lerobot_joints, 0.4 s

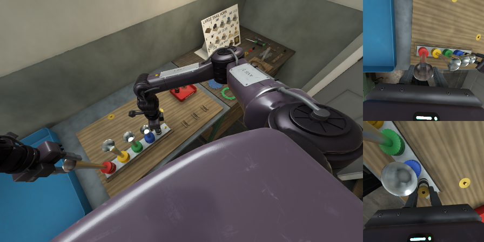R joints 72 29 -97 88 -74 -15 -101, 461 -112 106, 0 0 -100, 93 -37 0, 29. L joints 113 64 -120 121 -67 9 155, 412 225 268, 3 -20 -98, 16 -97 20, 49. Torso joints 908. Camera 112 -35 752, 41 -28 -87, -55 -83 0
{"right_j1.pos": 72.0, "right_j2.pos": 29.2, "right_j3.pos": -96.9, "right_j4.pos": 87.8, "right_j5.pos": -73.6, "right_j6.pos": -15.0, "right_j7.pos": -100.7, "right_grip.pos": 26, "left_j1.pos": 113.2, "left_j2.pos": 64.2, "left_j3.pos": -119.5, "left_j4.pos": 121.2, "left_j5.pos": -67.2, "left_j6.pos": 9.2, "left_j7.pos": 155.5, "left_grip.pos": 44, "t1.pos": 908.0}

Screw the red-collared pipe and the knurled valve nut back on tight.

{"right_j1.pos": 71.4, "right_j2.pos": 28.8, "right_j3.pos": -97.3, "right_j4.pos": 86.7, "right_j5.pos": -72.6, "right_j6.pos": -15.3, "right_j7.pos": -101.4, "right_grip.pos": 0, "left_j1.pos": 113.2, "left_j2.pos": 65.4, "left_j3.pos": -119.7, "left_j4.pos": 121.3, "left_j5.pos": -67.5, "left_j6.pos": 8.9, "left_j7.pos": 154.3, "left_grip.pos": 36, "t1.pos": 908.0}
